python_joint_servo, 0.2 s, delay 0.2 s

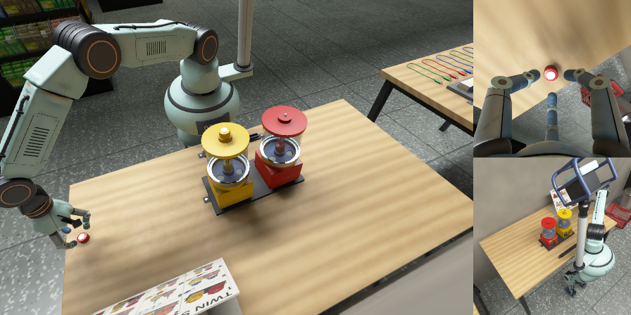R joints 57 62 64 8 51 8, 334 -544 58, 1 1 -100, 34 -94 0, 45, tips 0 -30 147, 26 15 147, -26 15 146. Torso joints 291. Base. Camera 793 -185 718, -61 24 -76, 39 92 -3
arm.servo_j([0.990, 1.080, 1.108, 0.147, 0.890, 0.147])
arm.gripper.move(0.045)
arm.move_thumb(0.000, -0.030, 0.147)
arm.move_index(0.026, 0.015, 0.147)
arm.move_middle(-0.026, 0.015, 0.146)
torso.move(0.291)
base.move(0.000, 0.000, 0.000)

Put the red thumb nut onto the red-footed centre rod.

arm.servo_j([0.988, 1.140, 1.083, 0.140, 0.853, 0.149])
arm.move_middle(-0.026, 0.015, 0.147)
